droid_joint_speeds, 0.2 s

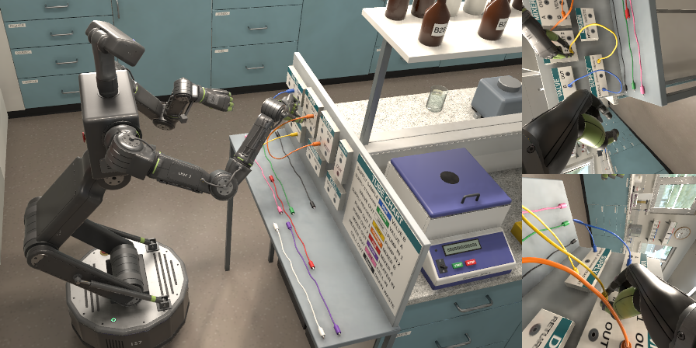R joints 64 16 -30 82 56 -71 -74, 665 -67 222, 80 2 -60, -3 100 0, 1, tips 16 36 124, 16 59 126, 7 45 63, -10 43 56, -22 42 50. L joints 36 13 -37 137 -13 -113 -27, 452 158 149, 49 64 -59, -79 62 0, 11, tips 15 -28 124, 15 -66 126, 7 -43 74, -10 -40 66, -21 -39 60. Torso joints 369. Base. Camera -15 -1573 1373, 26 71 -66, 96 -29 7

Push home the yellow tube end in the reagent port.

[0.02, 0.00, 0.01, -0.08, 0.02, 0.02, -0.06, 1.00, 0.001, 0.037, -0.018, 0.012, -0.049, -0.027, 0.000, 0.000, 0.000, 0.000, 0.000, 0.000, 0.000, 0.000, 0.000, 0.00, 0.00, 0.00, -0.01, 0.00, 0.00, 0.00, 0.88, 0.000, 0.000, 0.000, 0.000, 0.000, 0.000, 0.000, 0.000, 0.000, 0.000, 0.000, 0.000, 0.000, 0.000, 0.000, 0.000, 0.000, 0.000, 0.00]
